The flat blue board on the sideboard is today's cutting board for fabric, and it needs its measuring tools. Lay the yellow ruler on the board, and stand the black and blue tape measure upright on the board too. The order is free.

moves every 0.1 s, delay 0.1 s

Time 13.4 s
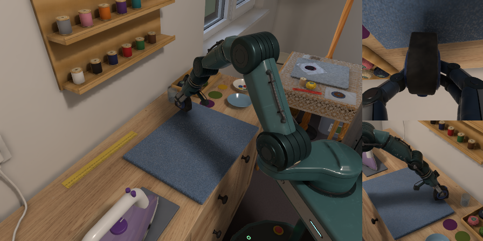C538 R506642466470584545427510432026t500480621i510521623m490520623e545565399

R519511489
R510513495
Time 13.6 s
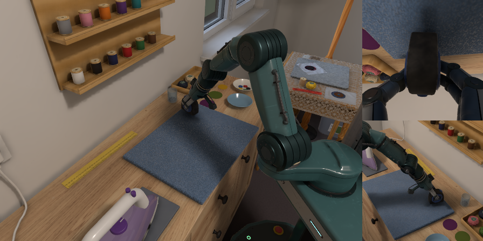C538 R511645463470584545427510432026t500480621i510521623m490520623e548562396

R505508499
R502502499
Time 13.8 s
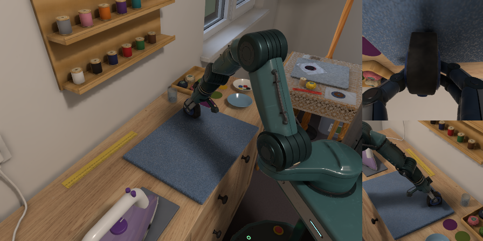C538 R512647462470584545427510432026t500480621i510521623m490520623e549563397

hold
hold
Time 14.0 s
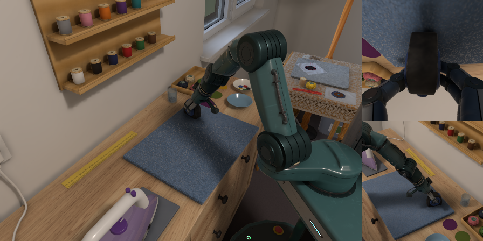C538 R513648462470584545427510432026t500480621i510521623m490520623e549563397

hold
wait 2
R500499500
